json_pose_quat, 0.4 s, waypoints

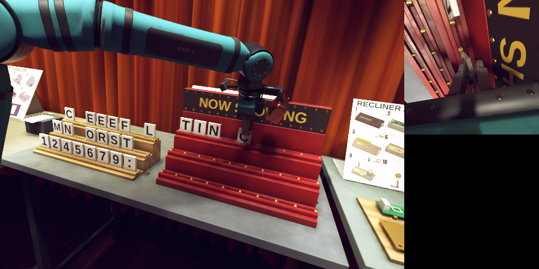R 461 -641 193, 36 -7 -93, 91 -19 36, 20. Camera -261 -570 400, 94 9 -32, 12 -99 9
{"arm": {"position": [0.461, -0.641, 0.193], "rotation": [0.143, 0.764, 0.618, 0.118], "gripper": 0.020}}

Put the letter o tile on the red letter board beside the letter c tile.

{"arm": {"position": [0.454, -0.634, 0.217], "rotation": [0.149, 0.763, 0.617, 0.123]}}
